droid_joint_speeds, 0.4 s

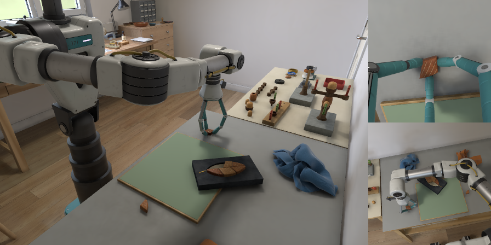R joints 91 -14 -95 71 -94 85 -57, 408 279 14, 0 0 -100, 79 -61 0, 27, tips 0 -19 200, 17 11 200, -18 10 199. Torso joints 282. Camera 754 -455 515, -46 73 -50, 85 53 0

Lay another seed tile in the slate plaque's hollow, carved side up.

[0.02, 0.00, 0.02, 0.01, 0.01, 0.02, 0.00, 0.93, 0.000, 0.000, 0.000, 0.000, 0.000, 0.000, 0.000, 0.000, 0.000, 0.000]
